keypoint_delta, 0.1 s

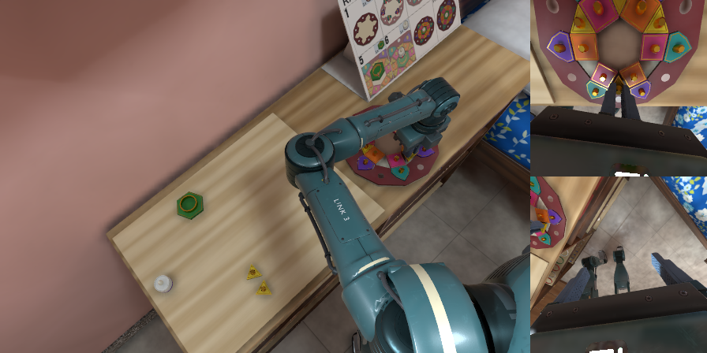R 527 615 356, 0 100 0, 100 0 5, 110. L 279 797 445, 1 100 0, 88 0 47, 11. Base. Camera 1668, -10 89 44, 99 11 0

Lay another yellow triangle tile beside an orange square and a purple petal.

L500505501496500498504500502 B500500500
